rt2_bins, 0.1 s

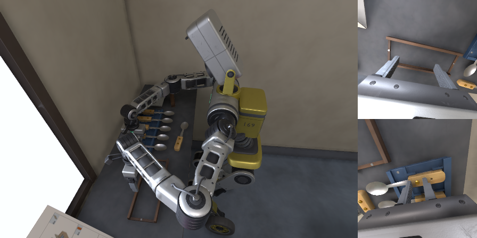R 465 142 53, 0 0 -100, 99 12 0, 27. L 344 370 122, 0 0 -100, 11 -99 0, 90. Base. Camera 68 722 792, 20 -72 -66, -97 -24 -3

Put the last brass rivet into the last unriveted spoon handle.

0 129 124 132 128 128 128 192 128 128 128 128 128 128 47 128 128 128
